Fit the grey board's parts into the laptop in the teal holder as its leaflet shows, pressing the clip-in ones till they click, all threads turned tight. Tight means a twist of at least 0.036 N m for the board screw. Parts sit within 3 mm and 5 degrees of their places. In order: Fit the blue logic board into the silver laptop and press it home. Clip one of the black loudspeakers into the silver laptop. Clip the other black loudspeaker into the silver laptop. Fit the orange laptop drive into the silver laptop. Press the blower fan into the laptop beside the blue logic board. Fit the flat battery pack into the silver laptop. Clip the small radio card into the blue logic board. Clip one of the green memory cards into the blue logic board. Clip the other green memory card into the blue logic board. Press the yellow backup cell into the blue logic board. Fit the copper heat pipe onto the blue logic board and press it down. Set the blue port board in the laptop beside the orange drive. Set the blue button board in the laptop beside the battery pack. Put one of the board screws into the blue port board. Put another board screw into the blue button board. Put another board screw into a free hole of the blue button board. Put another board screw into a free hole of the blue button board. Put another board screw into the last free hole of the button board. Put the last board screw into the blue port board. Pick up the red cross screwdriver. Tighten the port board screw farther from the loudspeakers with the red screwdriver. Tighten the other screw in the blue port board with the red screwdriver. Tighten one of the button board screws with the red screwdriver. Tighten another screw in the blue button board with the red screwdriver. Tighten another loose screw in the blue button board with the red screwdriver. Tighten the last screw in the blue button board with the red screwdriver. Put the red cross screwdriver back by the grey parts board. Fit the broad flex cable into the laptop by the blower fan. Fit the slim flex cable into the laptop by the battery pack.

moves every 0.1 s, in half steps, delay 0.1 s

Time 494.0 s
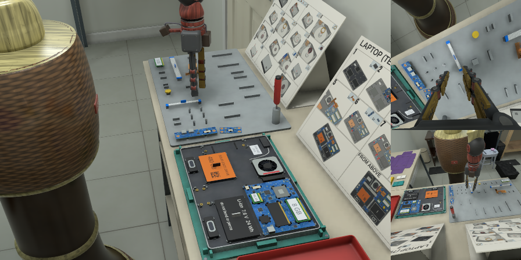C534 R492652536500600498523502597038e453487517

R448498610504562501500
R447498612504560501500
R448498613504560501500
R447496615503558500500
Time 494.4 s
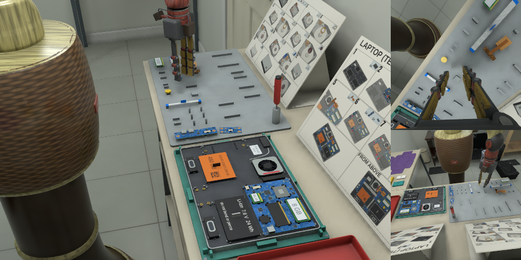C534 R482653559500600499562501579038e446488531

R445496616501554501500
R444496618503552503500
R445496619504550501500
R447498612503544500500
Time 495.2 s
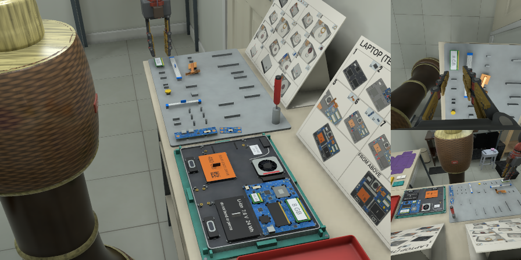C534 R461653603500600499596500526038e431493556

R483504536503510500500
R491506519
R496506507
R497504500
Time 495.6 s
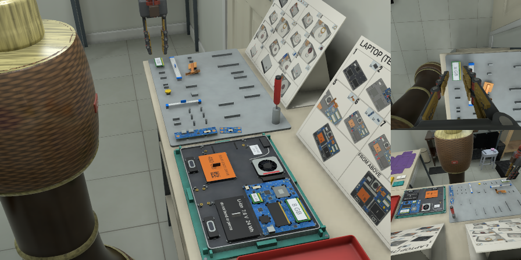C534 R459655610500600499598500521038e429496561

R499502499
hold
hold
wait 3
R498496493
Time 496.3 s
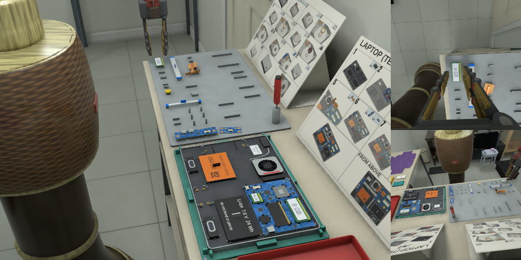C534 R459656610500600500598500521038e430497561

hold
R500498494
hold
hold
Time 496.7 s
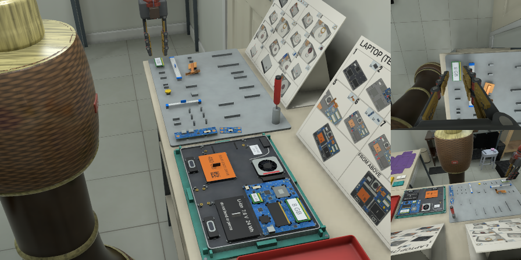C534 R459656609500600500598500521038e430497561

hold
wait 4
R499502499
R499512499
R499522499
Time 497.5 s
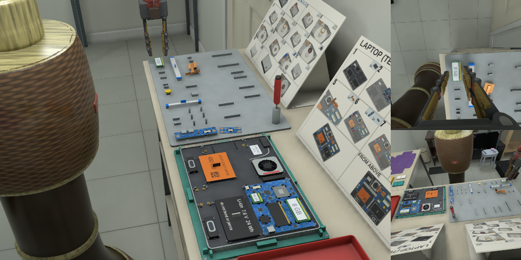C534 R459657609500600500598500521038e430497561

R499526499
R499522499500500500500
R498514496
R497506497
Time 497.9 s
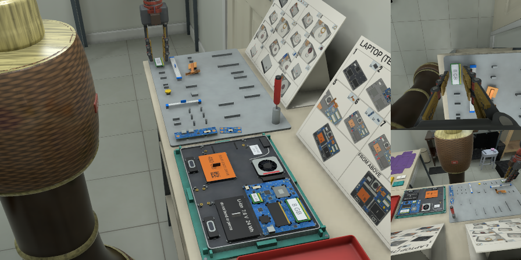C534 R459662609499600499598501521038e431502563

hold
R497498497
hold
R500498497500500500484
